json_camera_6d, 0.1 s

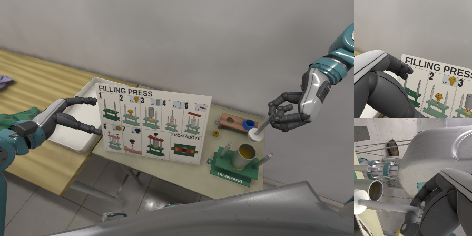R 237 0 404, -63 32 71, -21 81 -55, 0, tips 18 35 106, 19 55 108, 6 45 63. L -242 -7 451, 69 10 72, 39 78 -49, 96, tips 15 12 123, 21 -106 124, 4 -106 125. Base. Camera 624, 0 -57 -82
{"right": {"position": [0.237, 0.000, 0.404], "rotation": [0.750, 0.493, 0.441, -0.206, 0.808, -0.553], "gripper": 0.000, "thumb": [0.018, 0.035, 0.106], "index": [0.019, 0.055, 0.108], "middle": [0.006, 0.045, 0.063]}, "left": {"position": [-0.242, -0.007, 0.451], "rotation": [0.612, -0.615, -0.498, 0.390, 0.782, -0.486], "gripper": 0.096, "thumb": [0.015, 0.012, 0.123], "index": [0.021, -0.106, 0.124], "middle": [0.004, -0.106, 0.125]}, "base": [0.000, 0.000, 0.000]}

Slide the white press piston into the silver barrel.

{"right": {"position": [0.217, 0.012, 0.369], "rotation": [0.752, 0.479, 0.453, -0.175, 0.808, -0.563], "gripper": 0.001, "thumb": [0.019, 0.047, 0.099], "index": [0.021, 0.043, 0.100], "middle": [0.006, 0.044, 0.063]}, "left": {"position": [-0.242, -0.007, 0.451], "rotation": [0.612, -0.615, -0.498, 0.390, 0.782, -0.486], "gripper": 0.096, "thumb": [0.015, 0.012, 0.123], "index": [0.021, -0.106, 0.124], "middle": [0.004, -0.106, 0.125]}, "base": [0.000, 0.000, 0.000]}
